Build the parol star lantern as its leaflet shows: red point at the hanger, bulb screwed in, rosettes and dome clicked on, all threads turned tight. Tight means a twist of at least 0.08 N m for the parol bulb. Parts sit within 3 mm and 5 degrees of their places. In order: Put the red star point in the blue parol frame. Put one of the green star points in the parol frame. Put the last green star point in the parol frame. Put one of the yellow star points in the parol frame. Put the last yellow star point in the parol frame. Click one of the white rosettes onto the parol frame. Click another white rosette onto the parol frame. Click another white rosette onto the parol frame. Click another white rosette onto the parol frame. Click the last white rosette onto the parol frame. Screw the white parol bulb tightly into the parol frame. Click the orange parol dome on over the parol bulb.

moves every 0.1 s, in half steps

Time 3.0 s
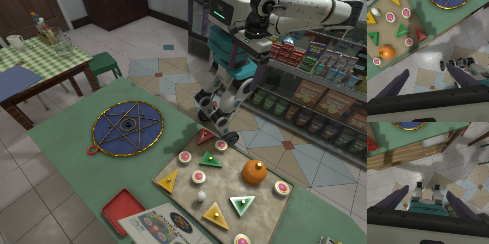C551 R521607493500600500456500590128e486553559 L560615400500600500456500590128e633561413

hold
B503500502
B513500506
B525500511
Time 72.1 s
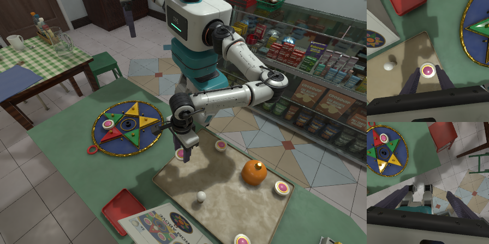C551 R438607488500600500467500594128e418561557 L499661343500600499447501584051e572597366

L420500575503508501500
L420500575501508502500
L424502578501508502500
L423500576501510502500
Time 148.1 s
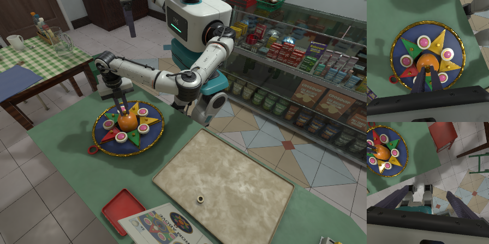C551 R438607488500600500467500594128e418562557 L435661395500600500590500544016e506601372

L500520500
L502524499
L502514499
L502500499
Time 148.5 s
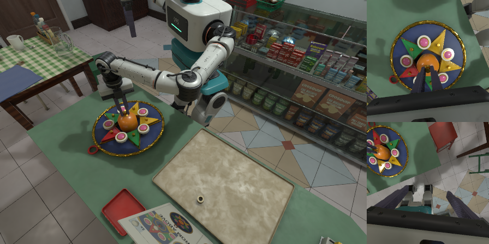C551 R438607488500600500467500594128e418562557 L435661395500600500590500544016e506601372

L502498499
hold
L501498502
hold
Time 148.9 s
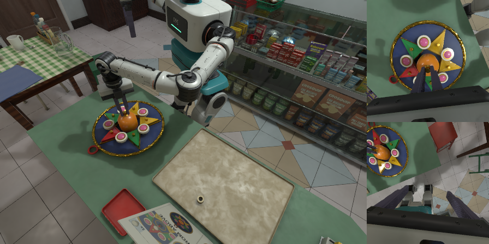C551 R438607488500600500467500594128e418562557 L435661395500600500590500544016e506601372

hold
hold
L500496500
L500494500
hold
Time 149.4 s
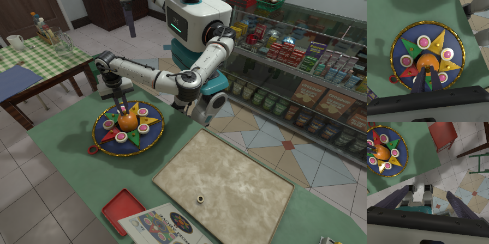C551 R438607488500600500467500594128e418562557 L435660395500600500590500544016e506601372

hold
hold
L500488500
L500478500
L500476500
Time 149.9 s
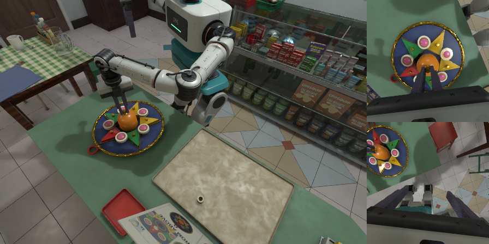C551 R438607488500600500467500594128e418562557 L435658395500600500590500544016e506600372

L500482500
L500490500
hold
hold
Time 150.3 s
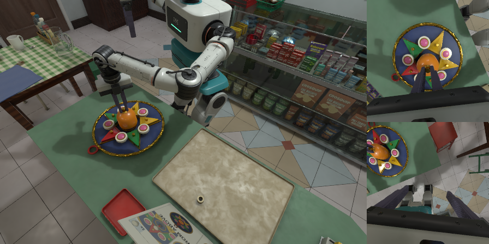C551 R438607488500600500467500594128e418562557 L435655395500600500590500544016e506599372

L500508500
L500516500
L500516500e502498499
L500514500
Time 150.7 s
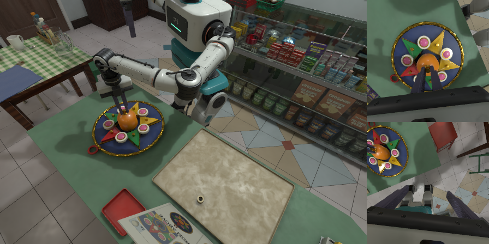C551 R438607488500600500467500594128e418561557 L435658395500600500590500544016e506599372

L500512500
L500514500
L499516498
L500520500
